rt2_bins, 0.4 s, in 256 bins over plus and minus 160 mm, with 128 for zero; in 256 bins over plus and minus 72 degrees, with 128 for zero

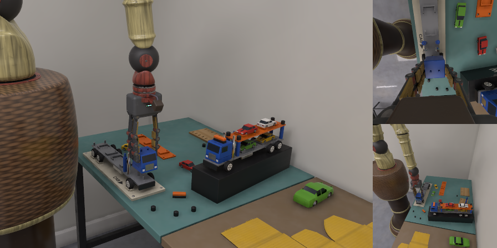R 338 -192 127, 1 -1 -100, 97 -23 1, 53. Base. Camera -354 -944 573, 72 62 -33, 66 -75 4

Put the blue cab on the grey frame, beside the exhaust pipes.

0 125 133 117 128 129 128 170 128 128 128
